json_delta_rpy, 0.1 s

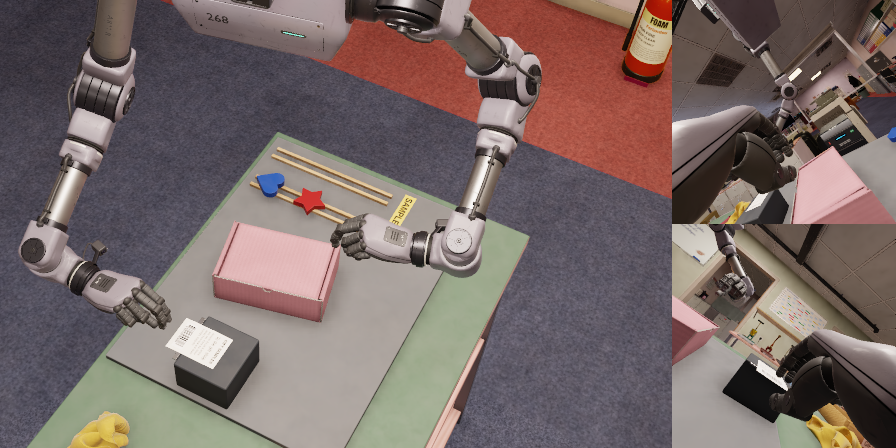R 319 -122 99, 16 71 -69, 16 67 72, 24, tips 15 27 125, 22 66 125, 5 67 125, -11 40 66, -27 37 59. L 114 173 185, 1 -72 -70, -1 70 -72, 12, tips 15 -33 124, 22 -61 125, 5 -61 125, -11 -40 66, -27 -37 60. Base. Camera 1208 355 1595, -62 -11 -77, -25 97 6

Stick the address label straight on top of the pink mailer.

{"right": {"position": {"x": 0.2, "y": 3.9, "z": -1.5}}}
